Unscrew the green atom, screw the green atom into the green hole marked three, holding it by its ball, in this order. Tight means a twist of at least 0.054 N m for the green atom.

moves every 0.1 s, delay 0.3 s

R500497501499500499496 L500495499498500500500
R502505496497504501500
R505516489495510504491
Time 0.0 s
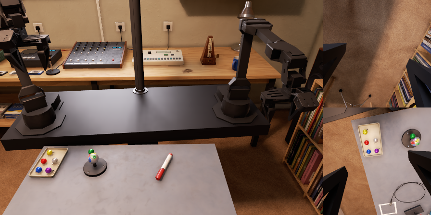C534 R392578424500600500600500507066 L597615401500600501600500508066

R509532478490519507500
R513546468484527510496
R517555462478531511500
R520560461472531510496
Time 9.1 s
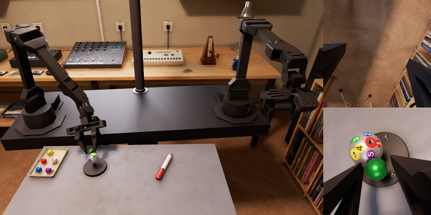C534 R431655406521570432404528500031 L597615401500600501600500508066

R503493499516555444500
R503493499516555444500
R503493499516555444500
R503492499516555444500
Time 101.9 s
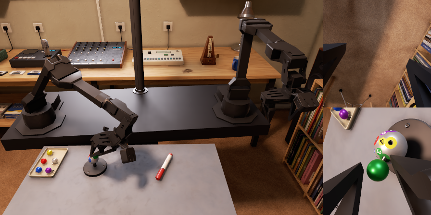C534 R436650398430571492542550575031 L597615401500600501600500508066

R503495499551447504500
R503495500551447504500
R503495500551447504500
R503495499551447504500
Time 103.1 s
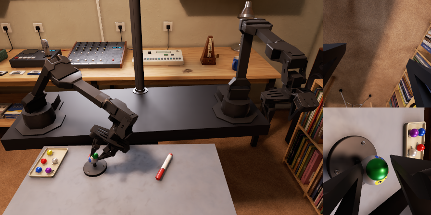C534 R436650398430571492432430477031 L597615401500600501600500508066

R502494500500499499495
hold
R502494500499499499495
hold
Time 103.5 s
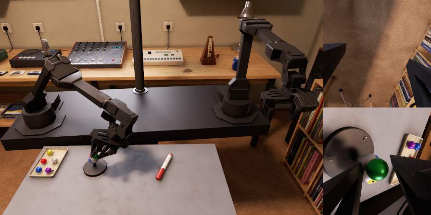C534 R436650398430571492439435455031 L597615401500600501600500508066

R502494500499500499495
hold
R502494500497502499495
R502491499483516496504
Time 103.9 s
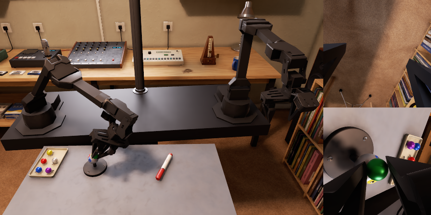C534 R436650398430571492439435455022 L597615401500600501600500508066

R502489499467532494500
R502488498454545492500
R503488498449551492500
R502488498448552491500
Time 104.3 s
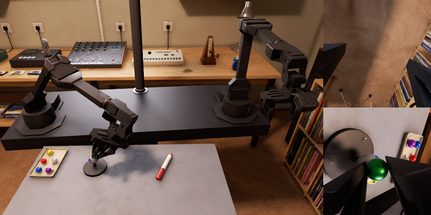C534 R436650398430571492435432465021 L597615401500600501600500508066

R502488498447552491500
R502488498447553491500
R502488498447553492500
R502488498447552492500
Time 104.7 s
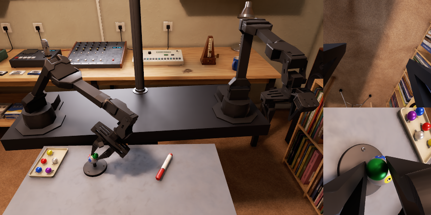C534 R436650398430571492433438540021 L597615401500600501600500508066

R502488498447552492500
R502488498447552492500
R502488498447552491500
R502488498447552491500
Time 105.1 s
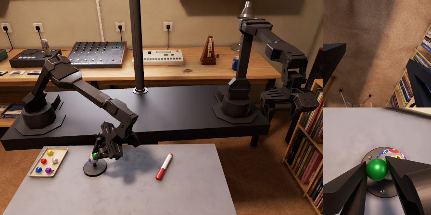C534 R436650398430571492466476591021 L597615401500600501600500508066

R502488498447552492500
R502488498447553491500
R502488498447553491500
R502488498447552491500
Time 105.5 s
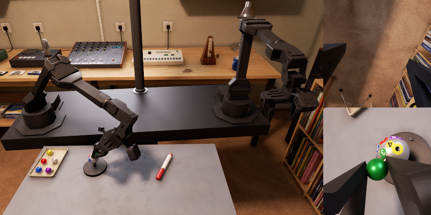C534 R436650398430571492529539587021 L597615401500600501600500508066

R502488498447552492500
R502488498447552492500
R502488497447553491500
R502488497447553491500
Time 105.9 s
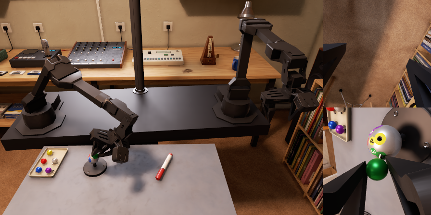C534 R436650398430571492565568534021 L597615401500600501600500508066

R502488497447553491500
R502488497447553491500
R502488497447553491500
R502488498447553491500
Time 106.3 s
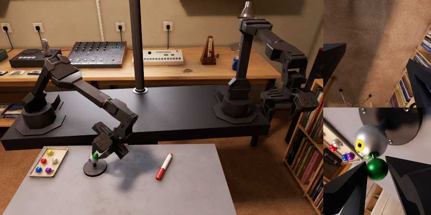C534 R436650398430571492562556445021 L597615401500600501600500508066

R503488498449551492500
R503488498458541493500
R503488498470529494510
R503488498482516496509
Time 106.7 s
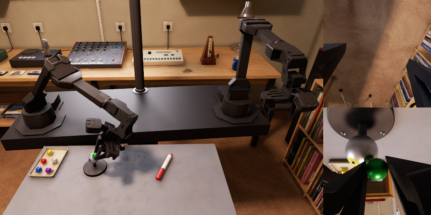C534 R436650398430571492517506402021 L597615401500600501600500508066

hold
R503488498495503497500
R503489498500499498500
R502492498515485499500
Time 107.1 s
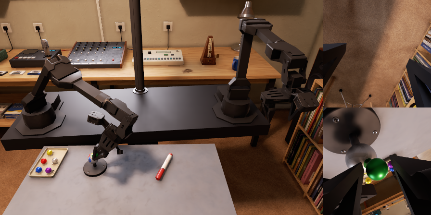C534 R436650398430571492485475404030 L597615401500600501600500508066

R502495498533470501500
R501496498546458502500
R501496498552452502500
R501496498553450501500
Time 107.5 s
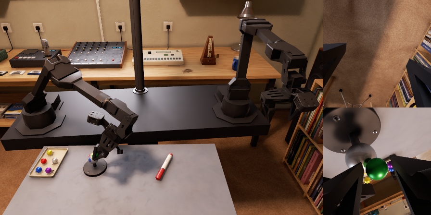C534 R436650398430571492492482402030 L597615401500600501600500508066

R501495498553450500500
R501495498553450500500
R501495498553449499500
R501495499553449498500
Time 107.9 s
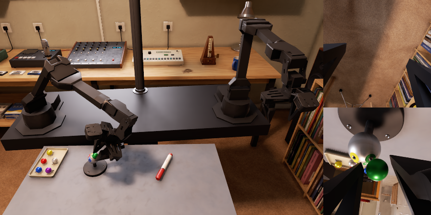C534 R436650398430572497543538418030 L597615401500600501600500508066

R501495499553449497500
R501495498553449496500
R501495498553449496500
R501495498553449495500
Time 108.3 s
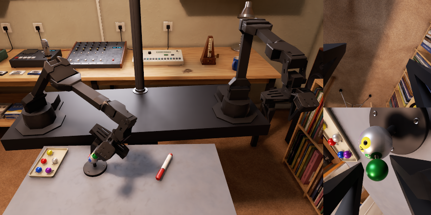C534 R436650398431572500570568478030 L597615401500600501600500508066

R501495498552448494500
R501495498552448493500
R501495498552448492500
R501495498552448492500
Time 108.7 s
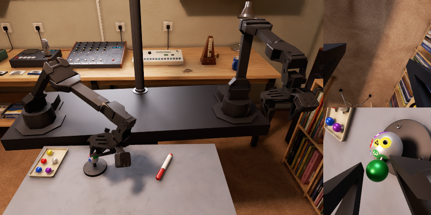C534 R436650398431573505561554558030 L597615401500600501600500508066

R501495498552448491500
R502495498551448490500
R502495498551448490500
R502495498550447490500
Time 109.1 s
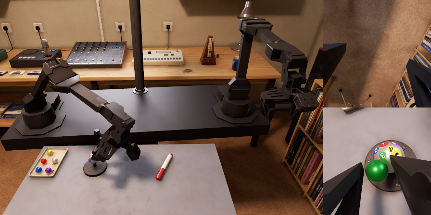C534 R436650398433574509506494600030 L597615401500600501600500508066

R502495498550446490500
R502495498549446489500
R502495498549446489500
R501494498548445489500
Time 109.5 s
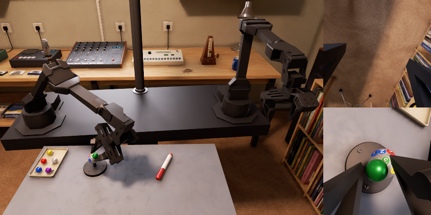C534 R436650398434574512450444566030 L597615401500600501600500508066

R501493498545448489500
R501493498533462492500
hold
R501493498506492497500
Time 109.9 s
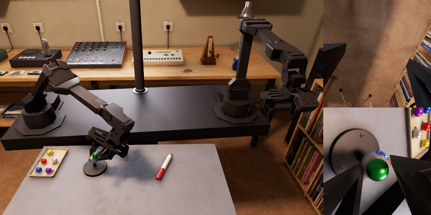C534 R436650398434574513425435489030 L597615401500600501600500508066

hold
R501493498499499498495
R501493498499500498500
R501493498499500498495
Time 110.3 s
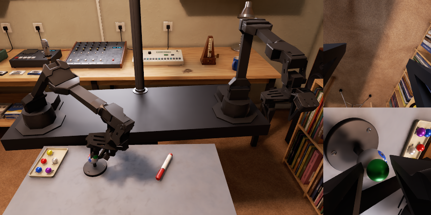C534 R436650398434574513429444457030 L597615401500600501600500508066

hold
R502493499499500498495
hold
R502493499497503499495
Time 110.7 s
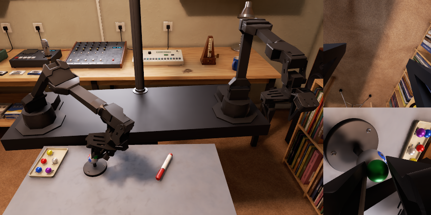C534 R436650398434574513429444457022 L597615401500600501600500508066

R502491499484517501504
R503489499469533503500
R503489499457547505500
R503488499452552506500
R503488499451554507500
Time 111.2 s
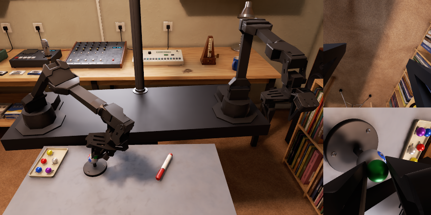C534 R436650398434574513428442462021 L597615401500600501600500508066

R503488499451554507500
R503488499450554506500
R503488499450555506500
R503488499450555506500
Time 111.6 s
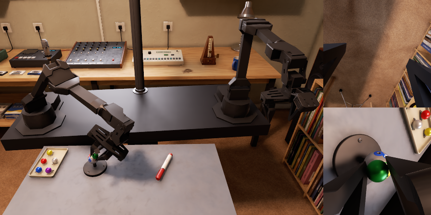C534 R436650398434574513433434533021 L597615401500600501600500508066

R503488499450555506500
R503488499450554506500
R503488499450555506500
R503488498450554507500
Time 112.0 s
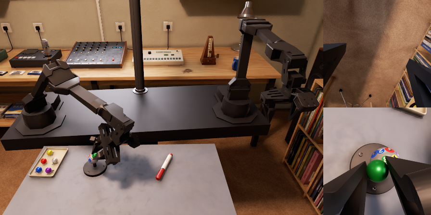C534 R436650398434574513478465591021 L597615401500600501600500508066

R503488498450555507500
R502488498450554507500
R502488498450555507500
R502488498450555507500
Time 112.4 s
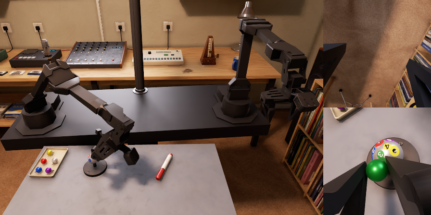C534 R436650398434574513538518591021 L597615401500600501600500508066

R502488498450555507500
R502488497450555507500
R502488497450555507500
R502488497450555507500
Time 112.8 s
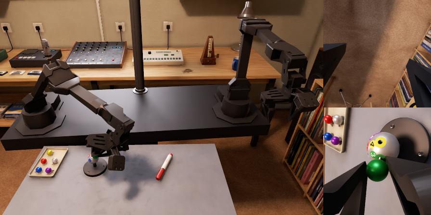C534 R436650398434574513571557542021 L597615401500600501600500508066

R502488497449555507500
R502488498449555507500
R502488498449555507500
R502488498450555507500
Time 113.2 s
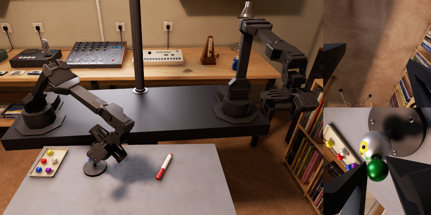C534 R436650398434574513561564453021 L597615401500600501600500508066

R502488498452553507500
R502488498460543505500
R502488498471530503510
R503488498483517500500
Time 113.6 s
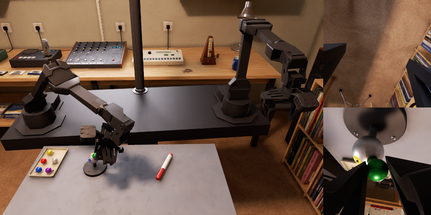C534 R436650398434574513510526404021 L597615401500600501600500508066

hold
hold
R503488498500498497500
R503488498514482495500
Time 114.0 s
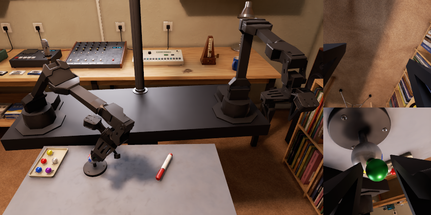C534 R436650398434574513470490405031 L597615401500600501600500508066

R503488498530464492500
R503488498542450489500
R503489498547444488500
R502489498549442488500
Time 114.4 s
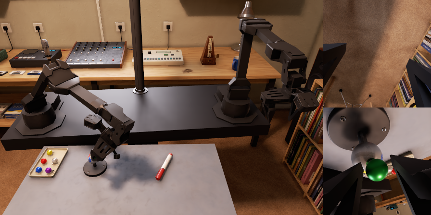C534 R436650398434574513472492404031 L597615401500600501600500508066

R502489498550441488500
R502489498550441488500
R502489498549441488500
R502489498549442488500
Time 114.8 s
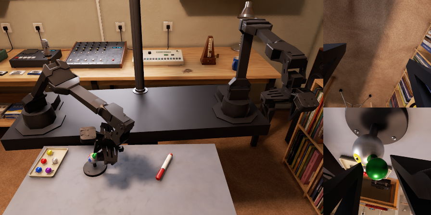C534 R436650398434574513530542414031 L597615401500600501600500508066

R503489498549442488500
R502489498550441488500
R502489498550441488500
R502489498550442488500
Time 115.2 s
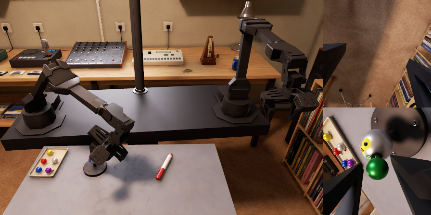C534 R436650398434574513572568485031 L597615401500600501600500508066

R502489499549442488500
R502489498549442488500
R502489498550442488500
R502489498550441488500
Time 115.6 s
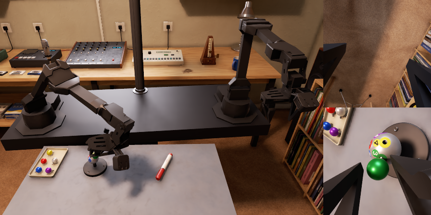C534 R436650398434574513561543567031 L597615401500600501600500508066

R502489498550442488500
R502489498549442488500
R502489499549442488500
R502489499550442488500
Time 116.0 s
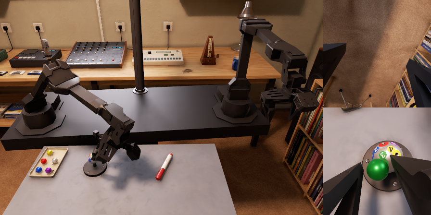C534 R436650398434574513504487599031 L597615401500600501600500508066

R502489499550441488500
R502489499550441488500
R502489499550441488500
R502489499550442488500
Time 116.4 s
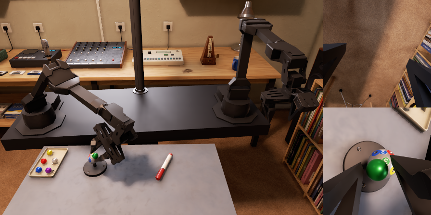C534 R436650398434574513445440558031 L597615401500600501600500508066

R502489499547444488500
R502489499534460491500
R502489499518478494500
hold
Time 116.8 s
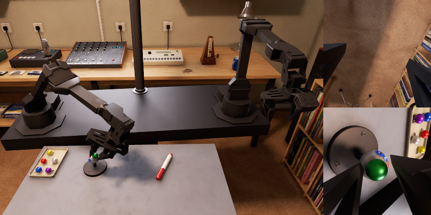C534 R436650398434574513426438475031 L597615401500600501600500508066

hold
R502489499499499497495
hold
R502489499499499497495
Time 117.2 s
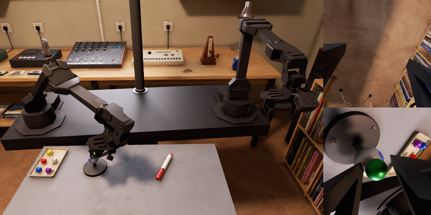C534 R436650398434574513439456434031 L597615401500600501600500508066

R502489499499500497495
R502489499499500498495
R501488498498500498495
hold
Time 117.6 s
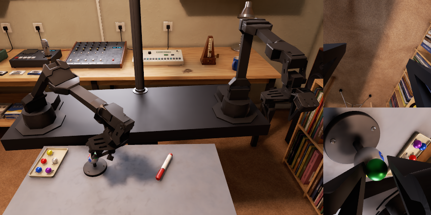C534 R436650398434574513439457434024 L597615401500600501600500508066

R501488498498500498495
R501488498490509499504
R501487498474527502500
R501487498460543505500
R501487498451553507500
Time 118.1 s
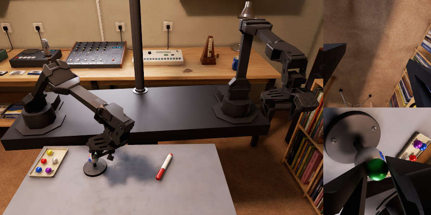C534 R436650398434574513439457433021 L597615401500600501600500508066

R501487498448556508500
R501487498448557508500
R501487498448557507500
R501487498448558507500
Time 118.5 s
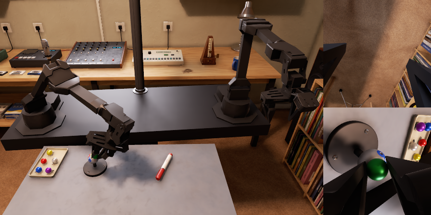C534 R436650398434574513426437478021 L597615401500600501600500508066

R501487498447558507500
R501487498447558507500
R501487498447558507500
R501487498448558507500
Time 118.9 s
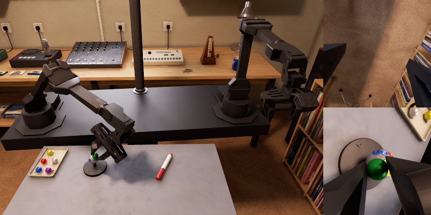C534 R436650398434574513445441559021 L597615401500600501600500508066

R501487498448557507500
R501487498448557507500
R501487498447558507500
R501487498447558508500
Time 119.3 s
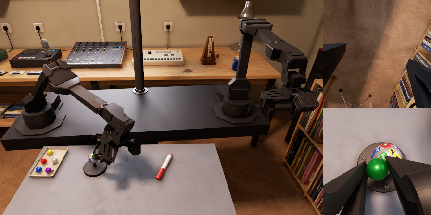C534 R436650398434574513496480598021 L597615401500600501600500508066

R501487498447558508500
R501487498448557507500
R501487498447557507500
R501487497447558507500
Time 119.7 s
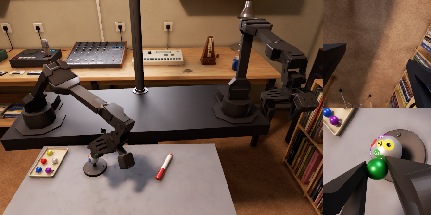C534 R436650398434574513559542569021 L597615401500600501600500508066

R501487497447558507500
R501487497447558507500
R501487497447558507500
R501487497447558507500
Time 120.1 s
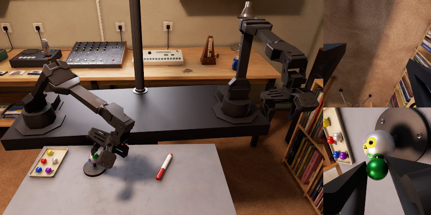C534 R436650398434574513574567501021 L597615401500600501600500508066

R501487497447558507500
R501487498447558507500
R501487498453551506500
R501487498464539504500
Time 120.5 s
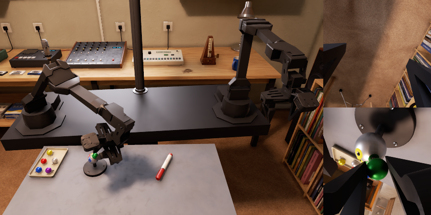C534 R436650398434574513535546418021 L597615401500600501600500508066

R501487498477524502510
R501487498487513500500
hold
hold
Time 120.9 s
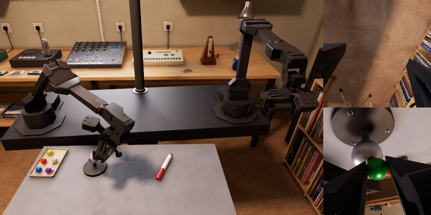C534 R436650398434574513479497402021 L597615401500600501600500508066

R502487498506491496500
R502487498522473493500
R502487498537456491500
R502487498546446489500
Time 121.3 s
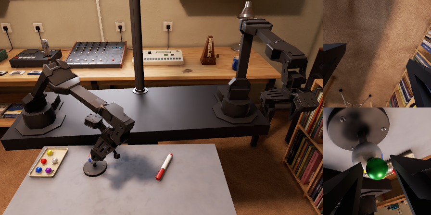C534 R436650398433574513469488406031 L597615401500600501600500508066

R502488498549443489500
R502488497549442488500
R502488497549443488500
R502488497549443488500
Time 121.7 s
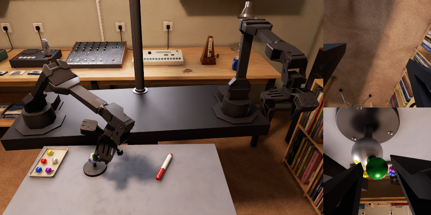C534 R436650398433573513506522403031 L597615401500600501600500508066

R502488497549442488500
R502488497550442488500
R502488497550442488500
R502488497550442488500
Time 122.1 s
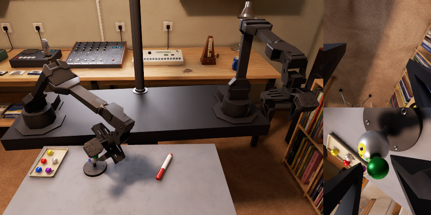C534 R436650398433573513561564453031 L597615401500600501600500508066

R501488497549442488500
R501489497549442488500
R501489497549443488500
R501489498549442488500
